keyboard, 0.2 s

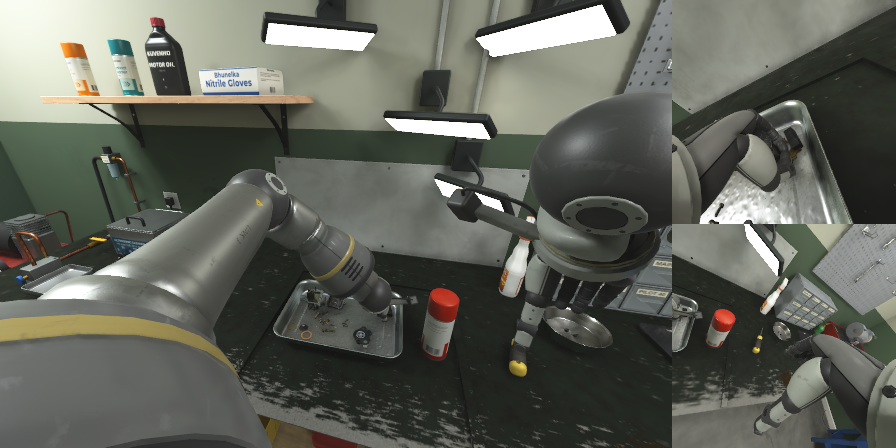R 217 208 216, 0 100 0, 77 0 64, 81, tips 13 -10 103, 18 89 104, 3 90 105, -11 90 102, -24 88 86. L 130 528 549, 23 97 6, 2 5 -100, 0, tips 15 -33 90, 16 -44 91, 5 -36 57, -8 -34 52, -18 -33 47. Camera 532, 0 42 91, 100 0 0

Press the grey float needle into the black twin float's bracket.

L> a1 r3
